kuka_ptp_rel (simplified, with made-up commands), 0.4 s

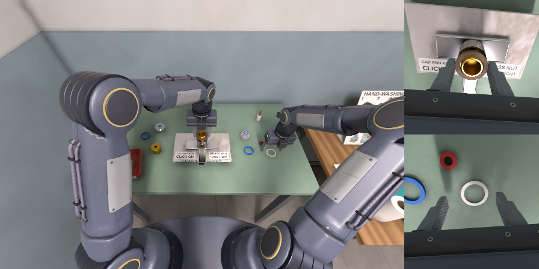R joints 25 35 13 98 -37 48 11, 471 -330 35, 0 0 -100, 0 -100 0, 72. L joints -35 44 -9 84 -13 62 34, 481 -1 142, 0 0 -100, -2 -100 0, 48. Torso joints 506. Base. Head 0 52. Camera 49 -2 692, 61 0 -79, 0 -100 0

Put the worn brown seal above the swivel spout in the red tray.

R: PTP_REL {A1 -6.10, A2 -3.76, A3 1.47, A4 1.08, A5 2.07, A6 4.87, A7 5.22}
L: PTP_REL {A1 -0.06, A2 -3.39, A3 -0.31, A4 -0.55, A5 0.08, A6 3.63, A7 -0.28}
L: GRIP(37.7)
